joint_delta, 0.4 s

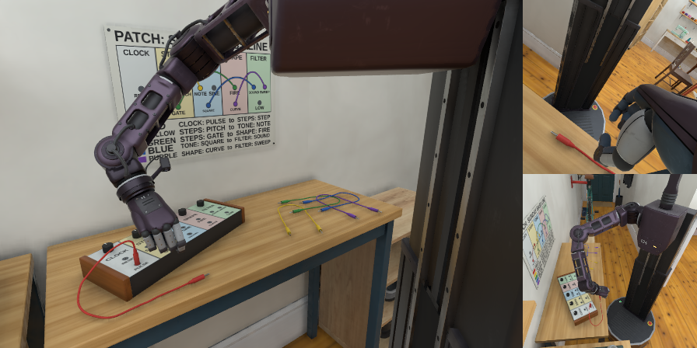R joints 74 31 -125 84 -57 59 76, 330 -130 93, -14 -16 -98, -78 63 1, 11, tips 15 23 91, 14 56 91, 5 36 62, -9 34 55, -18 33 50. Torso joints 812. Base. Camera 80 314 378, 18 -94 -28, -98 -18 -2

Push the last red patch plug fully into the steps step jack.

R497506502504483505508501t500500500i500499500m500500500r500500500l500500500 B500500500
